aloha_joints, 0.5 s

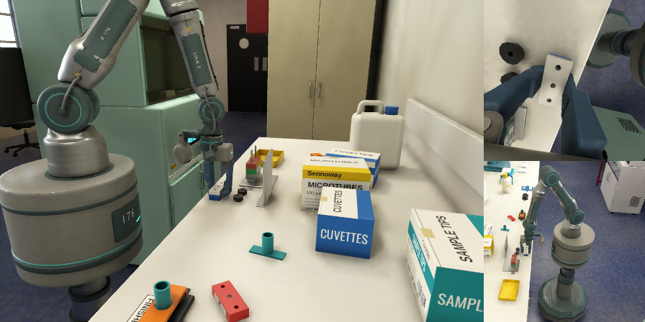R joints -21 29 136 0 14 -64, 372 130 13, 0 0 -100, -100 9 0, 33. Torso joints 254. Camera 626 -776 399, -17 94 -30, 98 18 -1
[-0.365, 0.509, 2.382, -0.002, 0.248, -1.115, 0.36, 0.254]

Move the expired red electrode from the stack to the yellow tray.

[-0.369, 0.499, 2.388, -0.002, 0.252, -1.111, 0.49, 0.254]
